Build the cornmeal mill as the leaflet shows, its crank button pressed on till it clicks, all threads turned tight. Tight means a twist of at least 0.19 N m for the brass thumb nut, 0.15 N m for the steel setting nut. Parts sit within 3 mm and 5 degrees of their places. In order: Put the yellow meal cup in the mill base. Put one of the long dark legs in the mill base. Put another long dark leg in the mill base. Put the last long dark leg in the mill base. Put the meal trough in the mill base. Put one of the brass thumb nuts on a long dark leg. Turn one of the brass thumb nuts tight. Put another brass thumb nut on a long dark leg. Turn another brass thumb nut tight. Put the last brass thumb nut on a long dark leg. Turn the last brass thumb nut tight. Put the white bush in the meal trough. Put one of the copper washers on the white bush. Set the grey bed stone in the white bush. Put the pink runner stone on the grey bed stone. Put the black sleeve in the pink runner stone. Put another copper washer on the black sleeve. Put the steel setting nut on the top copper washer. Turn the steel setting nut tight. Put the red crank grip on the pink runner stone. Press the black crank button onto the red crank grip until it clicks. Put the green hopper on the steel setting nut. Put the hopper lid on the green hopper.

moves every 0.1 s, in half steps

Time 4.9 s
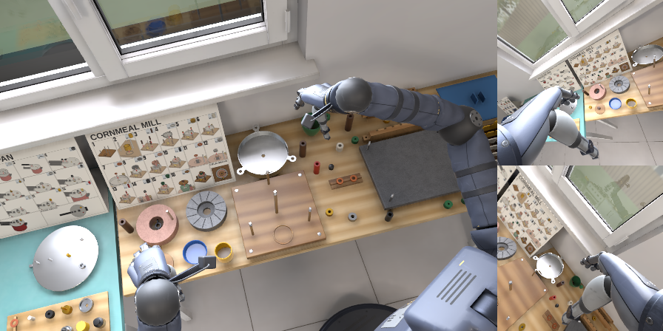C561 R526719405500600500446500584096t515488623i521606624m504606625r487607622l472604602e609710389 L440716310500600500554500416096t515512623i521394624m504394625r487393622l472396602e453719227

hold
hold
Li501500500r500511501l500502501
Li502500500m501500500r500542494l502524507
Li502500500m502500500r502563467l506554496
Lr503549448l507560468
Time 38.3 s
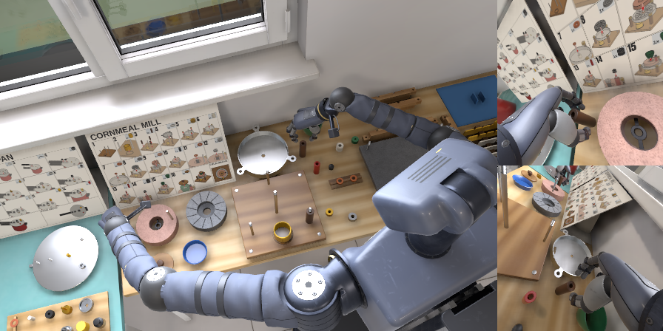C561 R524794439500600500401500513036t515521624i524572625m506572625r490541566l479539559e620759407 L375810374500600500567500426036t515478624i524428625m506428625r490460566l479461559e436723303

hold
hold
Lt500496500i500504500m500504500
Lt500488500i500512500m500512500
Lt500495500i500502500m500502500r500500499
Lt500499500i500502500m500502500r499500500
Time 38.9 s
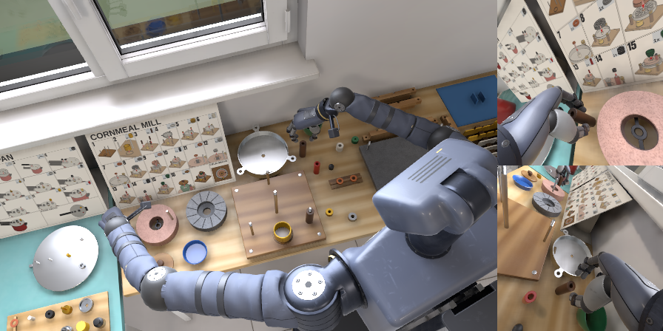C561 R524794439500600500401500513036t515521624i524572625m506572625r490541566l479539559e620759407 L375811374500600500567500426021t515471624i524435626m506435625r490460566l479461559e436724303

Lt500497500i500505500m500504500
Li500506500m500505500r500500501
Lt500496500m500504500
Lt501494498i499504499m500502499r500500499
Lt501485495i499507497m500506497r500500497l500500498
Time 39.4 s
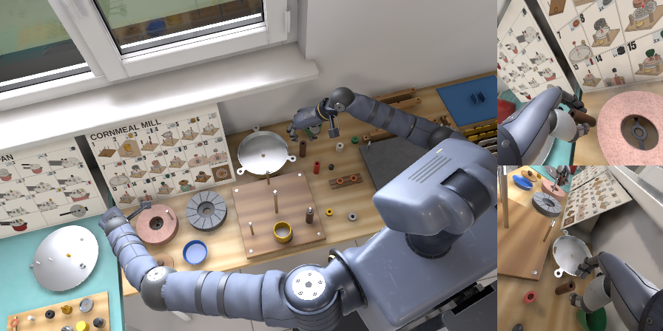C561 R524794439500600500401500513036t515521624i524572625m506572625r490541566l479539559e620759407 L375810374500600500567500426018t515470625i524438626m506438626r490460566l479461559e436724303

Lt502477492i498511496m499510495
Li498511496r500500497l501500497
Li498512496m499510496r500500497
Lm500510496r500500497l501500498
Lr500500497l500500498
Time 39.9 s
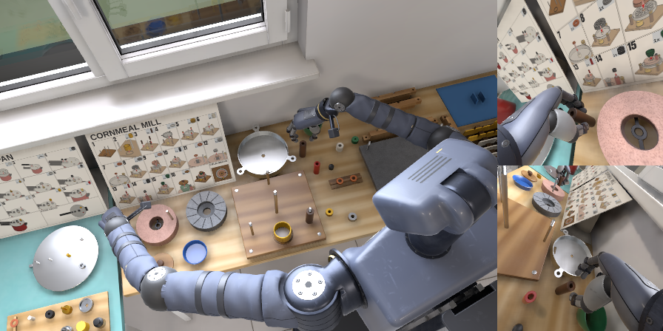C561 R524794439500600500401500513036t515521624i524572625m506572625r490541566l479539559e620759407 L375811374500600500567500426015t515468624i524438625m506438625r490460562l479460555e436724303

hold
L502498501r500499497l500500498
L502486501500502500500
L500468500r500499498l500499498
L501446498500508500500
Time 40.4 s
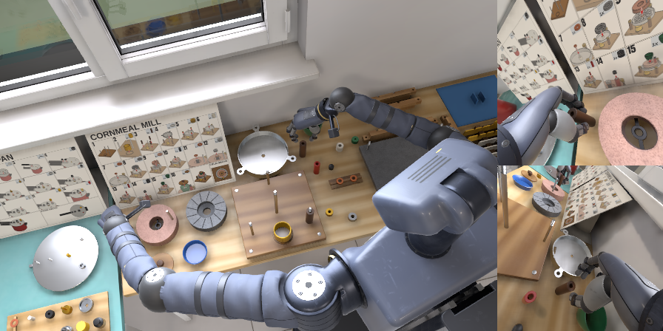C561 R524794439500600499401500513036t515521624i524572625m506572625r490541566l479539559e620759407 L375807375500600500567500425015t515469624i524438625m506438625r490459558l479460553e436722302

L504428498500516500500r500499498
L511408498500524500500
L518396499501526498500r499499499l500499499
L528394498501528498500e496458450
L537396497500528500500e499458454
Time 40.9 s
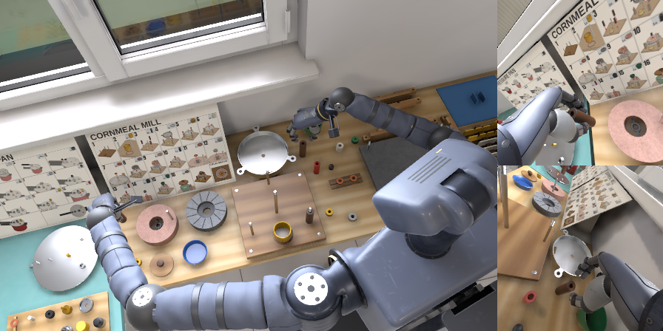C561 R524794439500600499401500513036t515521624i524572625m506572625r490541566l479539559e620759407 L379783374499600500550501413015t515469624i524438625m506438625r490458556l478459551e434712290

L548400495500528500500
L558404495501528498500
L567412492501528498500
L575420493501528498500
L585430492498528499500
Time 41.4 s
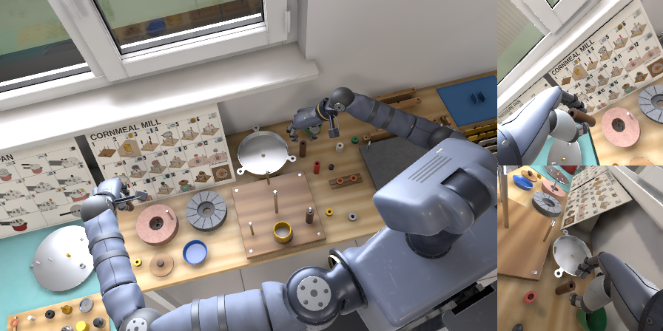C561 R524794439500600499401500513036t515521624i524572625m506572625r490541566l479539559e620758406 L395758372499600501526502403015t515469624i524438625m506439625r490458556l478458551e435705277

L592438493498528499500
L599448493500528497500
L603460491500528497500
L606472491501528498500
L609482490501528498500
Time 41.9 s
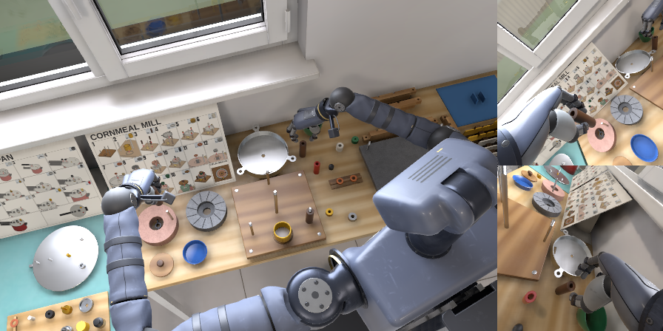C561 R524794439500600499401500513036t515521624i524572625m506572625r490541566l479539559e620758406 L421745370499600502499502400015t515469624i524439625m506439625r490458556l478458551e437704268

L611492490500528497500
L613502491500528497500
L612514492500528497500t503478492r500499500
L607524492500528497500
L603536491500528497500
